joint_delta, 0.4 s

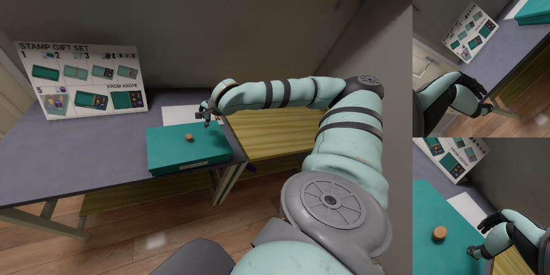R joints 82 99 -70 133 80 -83 109, 481 -326 165, 7 -1 -100, 94 -32 7, 39, tips 13 14 104, 17 65 105, 3 65 106. L joints 98 108 -89 130 95 -50 45, 456 312 169, -1 1 -100, -94 34 1, 20, tips 13 -23 105, 18 -56 106, 3 -56 105. Torso joints 180. Base. Head -37 38. Camera 169 -52 516, 49 -48 -73, -59 -80 13

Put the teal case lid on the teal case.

R502587519484548566387499t500500500i500501500m500501500 L500499500499500500500501t500500500i500500500m500500500 E501500
